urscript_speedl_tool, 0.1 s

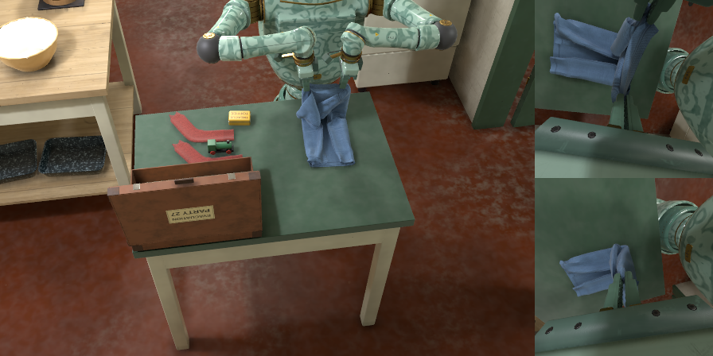R 107 1357 1539, 9 99 7, -7 -6 100, 7. L 234 1356 1549, -11 99 6, -7 -7 99, 3. Base. Camera 1542, -1 77 64, 100 2 0

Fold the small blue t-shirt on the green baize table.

speedl(in_tool([0.000, -0.089, 0.035, -0.16, -0.02, 0.01]), a=5) # right
rq_move(237) # right
speedl(in_tool([-0.011, -0.084, 0.034, -0.22, -0.04, -0.02]), a=5) # left
rq_move(252) # left
set_base([0.000, 0.000, 0.00])
